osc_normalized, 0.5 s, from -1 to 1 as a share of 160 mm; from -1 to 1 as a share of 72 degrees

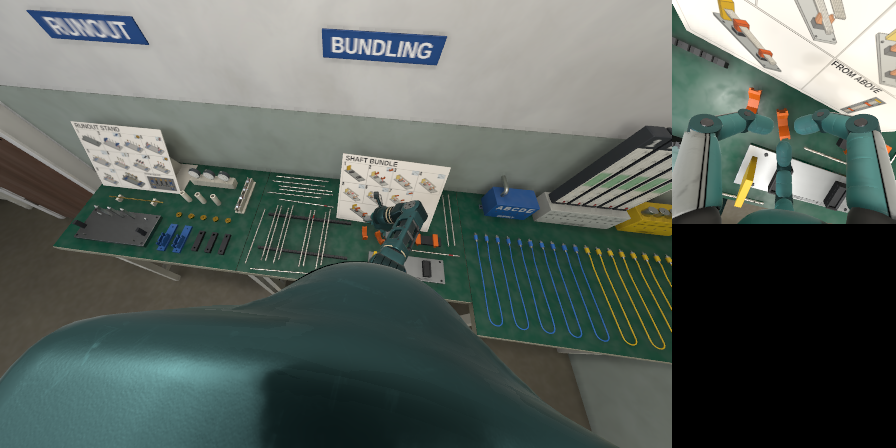R 561 -40 881, 27 5 -96, 6 -100 -3, 27, tips 0 -22 136, 19 11 136, -19 11 136. Base. Camera 92 18 1700, 46 13 -88, 27 -96 0

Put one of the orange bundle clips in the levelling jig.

[-0.039, 0.068, -0.012, 0.028, 0.014, -0.038, 0.63, 0.000, 0.000, 0.000, 0.000, 0.000, 0.000, 0.000, 0.000, 0.000, 0.000, 0.000, 0.000]
